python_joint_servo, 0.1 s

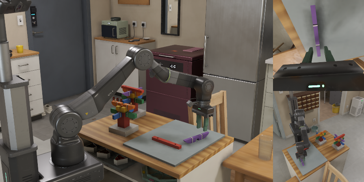R joints 10 63 45 0 72 -7, 726 -188 75, 0 1 -100, 6 100 0, 36. Torso joints 460. Base. Camera -535 -1278 770, 58 76 -29, 79 -61 -1
arm.servo_j([0.182, 1.100, 0.786, 0.004, 1.258, -0.125])
arm.gripper.move(0.036)
torso.move(0.460)
base.move(0.000, 0.000, 0.000)

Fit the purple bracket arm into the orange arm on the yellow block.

arm.servo_j([0.187, 1.118, 0.774, 0.004, 1.248, -0.151])
